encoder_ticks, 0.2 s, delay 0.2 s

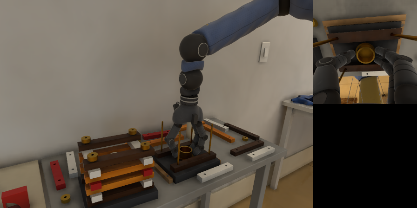R joints 108 41 -123 120 -65 1 -80, 644 -222 56, 1 1 -100, -41 -91 -1, 55, tips 0 -39 177, 15 38 178, -15 38 178. Torso joints 631. Base. Camera 261 379 456, 63 -72 -31, -75 -66 2
3279,2519,646,3417,1308,2059,1133,55,0,-39,177,15,38,178,-15,38,178,631,0,0,2048

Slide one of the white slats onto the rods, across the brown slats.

3294,2523,655,3424,1296,2075,1138,55,0,-39,177,15,38,178,-15,38,178,631,0,0,2048
